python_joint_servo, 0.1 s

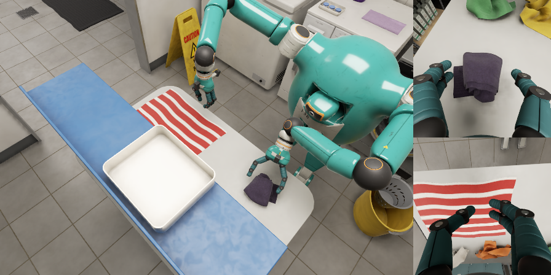R joints 112 101 -101 116 103 -77 -55, 393 -395 973, 0 0 -100, 1 100 0, 24, tips 0 -21 145, 12 20 147, -12 20 147. L joints 102 26 -96 115 -137 97 38, 462 3 884, 70 15 -70, 21 -98 0, 108, tips 0 63 146, 12 -62 147, -12 -62 147. Torso joints 459. Base. Camera 929 112 1809, -41 -37 -83, -69 72 2
right.servo_j([1.948, 1.770, -1.768, 2.026, 1.795, -1.342, -0.968])
right.gripper.move(0.024)
right.move_thumb(0.000, -0.021, 0.145)
right.move_index(0.012, 0.020, 0.147)
right.move_middle(-0.012, 0.020, 0.147)
left.servo_j([1.784, 0.454, -1.683, 2.002, -2.388, 1.689, 0.670])
left.gripper.move(0.108)
left.move_thumb(0.000, 0.063, 0.146)
left.move_index(0.012, -0.062, 0.147)
left.move_middle(-0.012, -0.062, 0.147)
torso.move(0.459)
base.move(0.000, 0.000, 0.000)

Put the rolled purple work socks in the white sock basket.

right.move_thumb(0.000, -0.021, 0.146)
left.servo_j([1.777, 0.453, -1.688, 1.996, -2.395, 1.682, 0.669])
